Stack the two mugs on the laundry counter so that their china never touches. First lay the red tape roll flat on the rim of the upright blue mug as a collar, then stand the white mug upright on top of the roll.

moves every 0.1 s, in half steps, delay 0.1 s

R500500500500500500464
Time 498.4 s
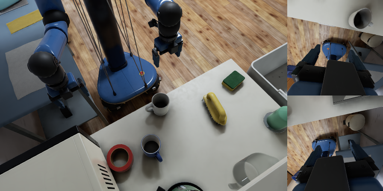C563 R424664331500600500413500451094e406630405 L517664375500600500413500451094e501625450

R516496492498500498500 L510496500
R544490475492498496500 L524492498
R569484461486496492500 L540490495
R587480451480494488500 L552486495
R587478449472492484500 L560482495
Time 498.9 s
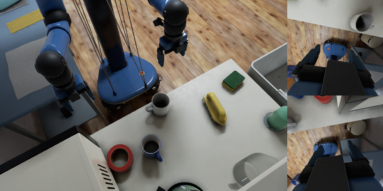C563 R435661325504600493414500450072e409628402 L524662374500600500413500451094e503624449

R577480455470490482500 L564482495
R565480455470492480500 L566480493
R557480451468492478500 L566480493
R557484439472492480500 L564480493
R559486421478492484500 L560482495
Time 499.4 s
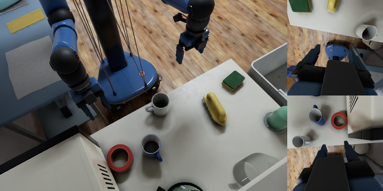C563 R455656311523592467418500443058e413627402 L542657373500600500413500451094e512619445

R561490409484496490500 L552486495
R559496405 L542490495
R551498417 L528492496
R539500437
R524500464
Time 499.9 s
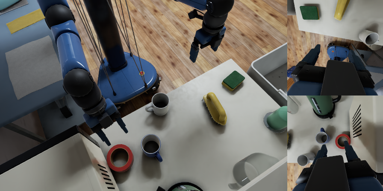C563 R472655288529587460420500441058e422613387 L554654372500600500413500451094e519614442

R508498488
hold
L500498502
hold
hold
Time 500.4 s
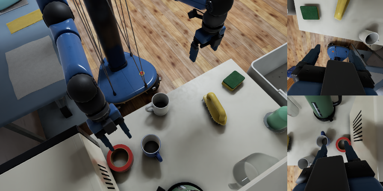C563 R474655285530587460419500441058e424607382 L553654372500600500413500451094e519614442

hold
R500500498
hold
L500498500
hold
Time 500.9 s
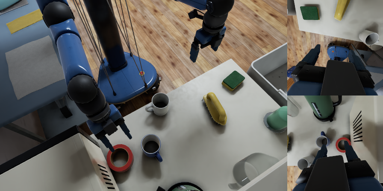C563 R474655285529587460419500441058e424607382 L554654372500600500413500451094e519614442

hold
R500502500 L500502500
R500508500e500506500 L500508500e500508500
R500518500e500520500 L500518502e500520500
R500530500e500532500 L500530502e500534500
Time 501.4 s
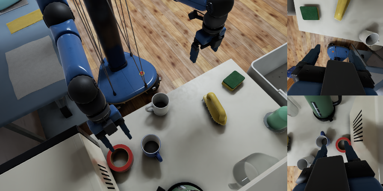C563 R474657285529587460419500441058e424607382 L554655372500600500413500451094e519614441

R500542500e500540500 L500540500e500540500
R500550500e500542500 L500550500e500542502
R500548500e500540500 L500550500e500542502
R500540500e500540500 L500542500e500540500
R500538502e500540500 L500538500e500540500
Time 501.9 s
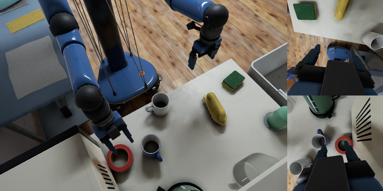C563 R474669285529587460419500441058e424618382 L554668372500600500413500451094e519625442

R500538502e500540500 L498538502e500540500
R500538502e500540500 L498538502e500540500
R500538500e500540500 L500538500e500540500
R500540500e500540500 L500538500e500540500
R500538500e500540500 L500538500e500540500
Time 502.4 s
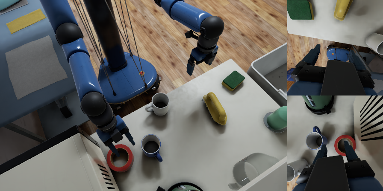C563 R474680285529587460419500441058e424629382 L554679372500600500413500451094e519636442

R500538500e500540500 L500538500e500540500
R500538500e500540500 L500538500e500540500
R500538500e500540500 L500540502e500540500
R498538502e498540500 L500538502e500540500
R498532502e498540500 L500532500e500538498
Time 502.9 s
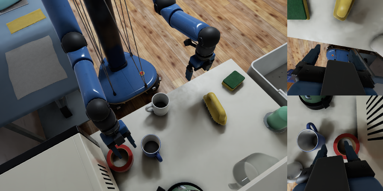C563 R474691285529587460419500441058e424640382 L554690372500600500413500451094e519647442

R500520500e500534500 L500520500e502532498
hold
hold
hold
hold
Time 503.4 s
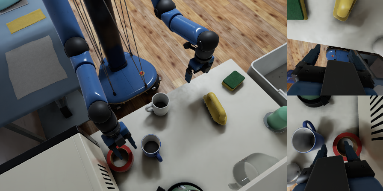C563 R474695285529587460419500441058e424647382 L554694372500600500413500451094e519654441

hold
R500518502
R500534502
R500546502
R500550502
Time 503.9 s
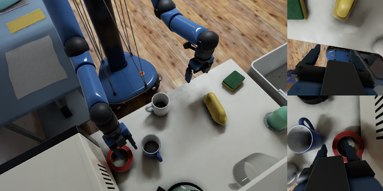C563 R474700285529587460419500441058e424647382 L554694372500600500413500451094e519654442

R500546502
R500534500
R500516500
R500504500
hold
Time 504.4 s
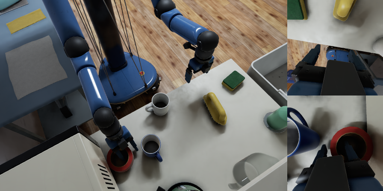C563 R474709285529587460419500441058e425646381 L554694372500600500413500451094e519654442

hold
hold
hold
R498498502
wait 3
R500498500500498500460
R500498500500498500460
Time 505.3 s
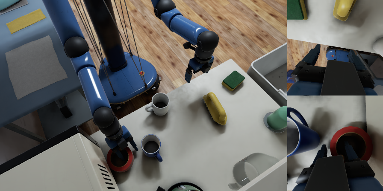C563 R474709285529587460419500441058e424646382 L554694372500600500413500451094e519654442

R500500500500500500460
R500500502
R500498502500500500460
R500500502500500500470
hold
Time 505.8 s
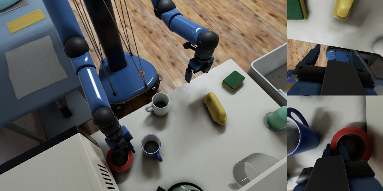C563 R474709285530587460420500440027e424646382 L554694372500600500413500451094e519654442

R500502500
R500488500
R500464500
R504436500
R508410502
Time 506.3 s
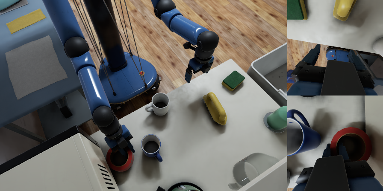C563 R474706285530587460420500440026e424647382 L554694372500600500413500451094e519654442

R520398508
R536398512
R556416515
R578442521 L500500500
R592472525
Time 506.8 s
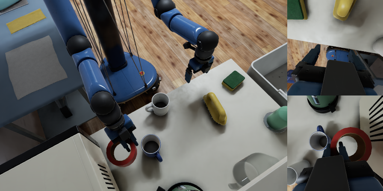C563 R482681288530587460420500440026e429644382 L554694372500600500413500451094e519654442

R596500527
R586516525
R566518521
R540512513
R514506506
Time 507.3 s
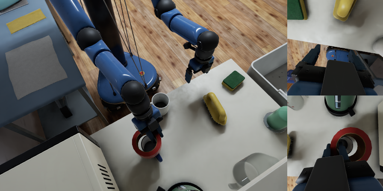C563 R505681295530587460420500440026e441637383 L554694372500600500413500451094e519654441

hold
hold
hold
R500500500
R500504500500500502500
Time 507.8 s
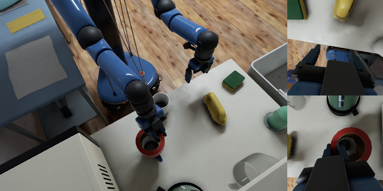C563 R507682296530587460420500440026e442636384 L554694372500600500413500451094e519654441

R498506500
R498508500500500502500
R496510500
R498510500
R500508500
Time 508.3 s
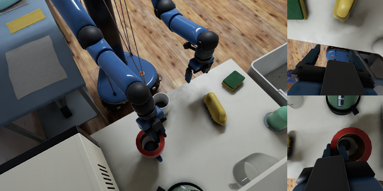C563 R507684295529587460420499440026e443635383 L554694372500600500413500451094e519654441

hold
R500504502500500500500
hold
hold
R500498500500500500500
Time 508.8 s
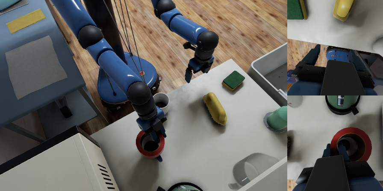C563 R507685295527587459420497440026e443635383 L554694372500600500413500451094e519654441

hold
hold
hold
R500500500500500498520
hold
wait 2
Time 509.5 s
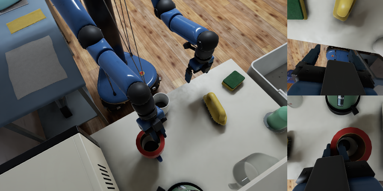C563 R507685295528587459420498440032e443635383 L554694372500600500413500451094e519654441

hold
hold
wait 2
R498476502500500500540
R500456506502498500540
R504448530502488498540
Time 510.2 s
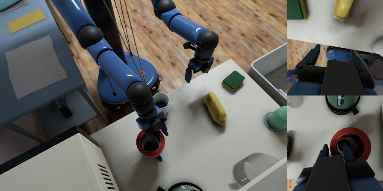C563 R507683295528587459420498440046e443635383 L554694372500600500413500451094e519654441

R509450558500476498540
R511466574500470500537
R513484578500468500500
R513496578500468498500
R513504576502468498500
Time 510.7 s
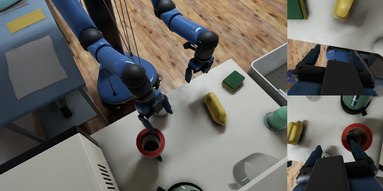C563 R509673310537587467434499425094e440645390 L554694372500600500413500451094e519654441

R511510574502468500500
R511516574500468500500
R511528574500468500500
R511538570502470498500
R507542550502476498500
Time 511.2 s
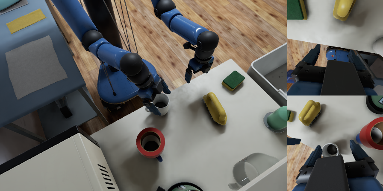C563 R512676331546587479460499408094e436656399 L554694372500600500413500451094e519654441

R504542528500484500500
R502526512500492500500
hold
hold
hold
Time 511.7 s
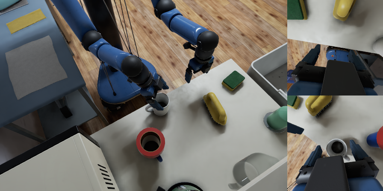C563 R513685338548586486472500404094e434660403 L554694372500600500413500451094e519654441

R498518500
R498538498
R498554498
R500562500
R500556502
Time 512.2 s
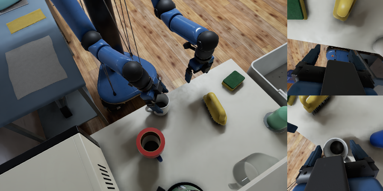C563 R512694338548586486472500404094e433661405 L554694372500600500413500451094e519654441

R500540502500500500500
R500520500
hold
hold
hold
R498500502500500500460
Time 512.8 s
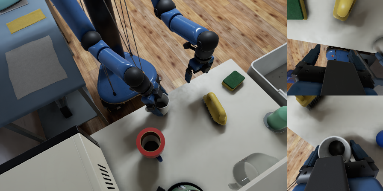C563 R512701338548587486472500404094e432662406 L554694372500600500413500451094e519654441

R500500502500500500460
R500500500500500500460
R500498500500500500460
R500498500500500500490
R500498500500500500490
R500488500500500500490
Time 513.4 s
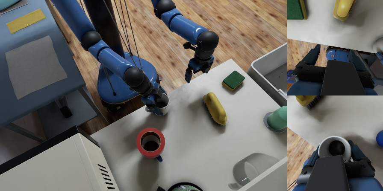C563 R512702338548587487472500404084e432662406 L554694372500600500413500451094e519654441

R500466500
R498438496
R496414492500502500500
R496402484500504500500
R492404472500506500500
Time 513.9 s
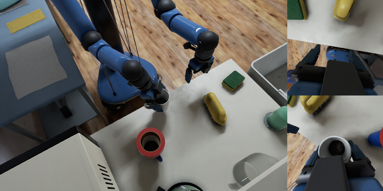C563 R512687337548587486471501404084e433660404 L554694372500600500413500451094e519654441

R487410458500506500500
R485418446500506500500
R483428434500506500500
R479440422500506500500
R477456414498506500500
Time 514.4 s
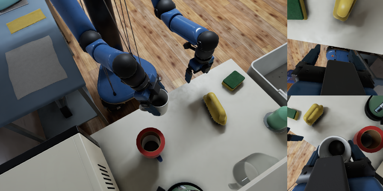C563 R509665322547587484466501406084e437649392 L554694372500600500413500451094e519654441

R475470408498506500500
R473482408500506500500
R473494408
R477506420498504500500
R483512440
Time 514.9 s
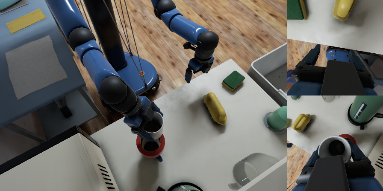C563 R502660297546587482462501408084e437630376 L554694372500600500413500451094e519654442

R490512464498502500500
R496504488
R498500500
hold
hold
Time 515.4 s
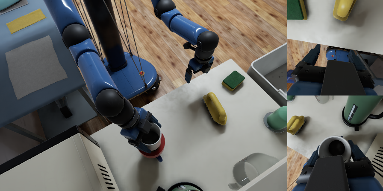C563 R500662290546587480460500408084e436621371 L554694372500600500413500451094e519654441

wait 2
R500502502
R500506502
R500508502
R500508500
R500508500
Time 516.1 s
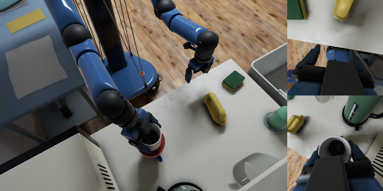C563 R501664290546587480461500408084e436622372 L554694372500600500413500451094e519654441

R498506500
R498508502
R498508502
hold
hold
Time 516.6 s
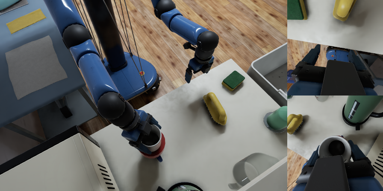C563 R501667290546587480461500408084e436622372 L554694372500600500413500451094e519654441

hold
R500502500502500500510
hold
hold
hold
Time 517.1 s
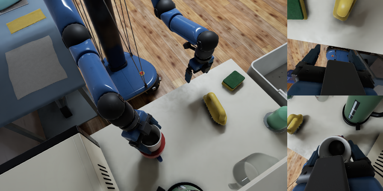C563 R500667290546587481461501408084e436621371 L554694372500600500413500451094e519654441

hold
hold
hold
hold
hold
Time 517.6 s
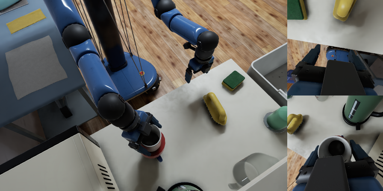C563 R501667290546587481461501408094e436621371 L554694372500600500413500451094e519654441

R500474500
R500446500
R500424500
R500410502
R500402502
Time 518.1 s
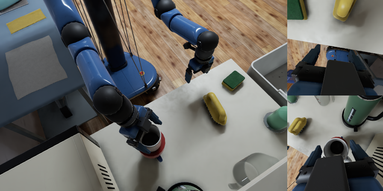C563 R501654290546587481460501408094e436619371 L554694372500600500413500451094e519654441

R500406502
R500428500
R500452500
R500476500
R500492500
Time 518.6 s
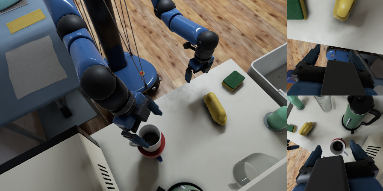C563 R501635290546587481460501408094e438609368 L554694372500600500413500451094e519654441

hold
hold
hold
hold
hold
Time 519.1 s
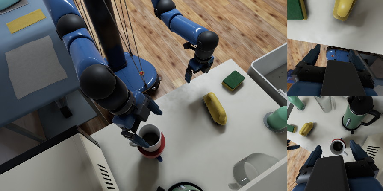C563 R501635290546587481460501408094e438609368 L554694372500600500413500451094e519654441

hold
hold
hold
hold
hold
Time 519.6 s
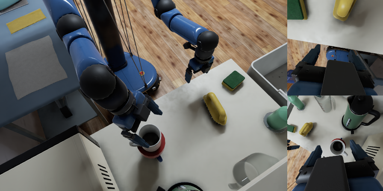C563 R501635290546587481460501408094e438609368 L554694372500600500413500451094e519654441

done
